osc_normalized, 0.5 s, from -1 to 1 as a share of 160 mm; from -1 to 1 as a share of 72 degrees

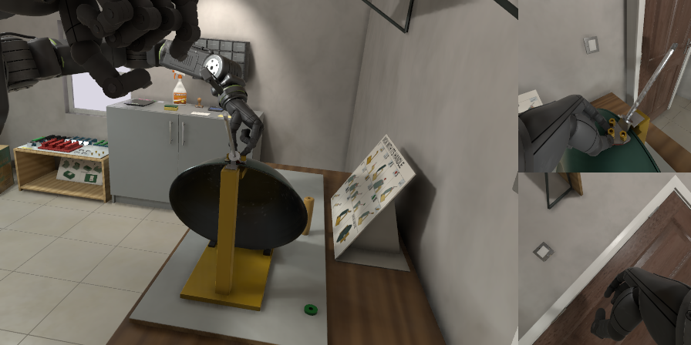R 603 -278 509, 64 0 -77, 77 0 64, 11, tips 14 23 91, 14 56 92, 5 36 62, -8 34 55, -17 33 50. L 567 217 313, -12 -51 -85, -98 21 1, 0, tips 10 -30 104, 14 -50 105, 6 -37 54, -8 -36 48, -18 -35 43. Base. Camera 701 -531 538, -11 94 -33, 99 15 8

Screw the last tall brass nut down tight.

[0.000, -0.002, -0.001, 0.000, 0.000, 0.000, 0.73, 0.000, 0.000, 0.000, 0.000, 0.000, 0.000, 0.000, 0.000, 0.000, 0.000, 0.000, 0.000, 0.000, 0.000, 0.000, -0.012, -0.002, 0.000, -0.006, 0.001, 0.357, 0.98, 0.009, 0.002, -0.006, 0.000, 0.000, 0.000, 0.000, 0.000, 0.000, 0.000, 0.000, 0.000, 0.000, 0.000, 0.000, 0.000, 0.000, 0.000]
